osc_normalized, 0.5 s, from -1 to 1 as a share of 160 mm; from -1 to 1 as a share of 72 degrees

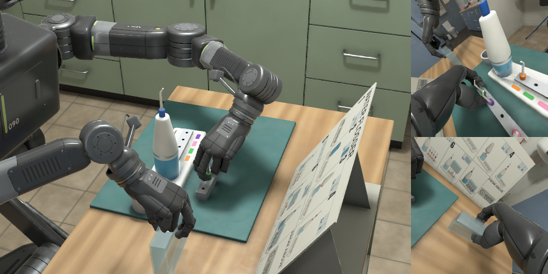R 603 -179 107, 0 0 -100, 98 19 0, 28, tips 15 23 124, 24 67 126, 7 67 126, -10 43 56, -22 42 51. L 563 59 55, -20 -5 -98, 20 98 -9, 21, tips 15 -29 124, 24 -65 126, 6 -65 126, -10 -40 66, -21 -39 59. Base. Camera 1083 -901 954, -39 70 -60, 89 45 -4

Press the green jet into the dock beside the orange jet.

[0.000, 0.000, 0.000, 0.000, 0.000, 0.000, 0.73, 0.000, 0.000, 0.000, 0.000, 0.000, 0.000, 0.000, 0.000, 0.000, 0.000, 0.000, 0.000, 0.000, 0.000, 0.000, 0.003, 0.001, -0.032, 0.000, 0.000, 0.000, 0.57, 0.000, 0.000, 0.000, 0.000, 0.000, 0.000, 0.000, 0.000, 0.000, 0.000, 0.000, 0.000, 0.000, 0.000, 0.000, 0.000, 0.000, 0.000]
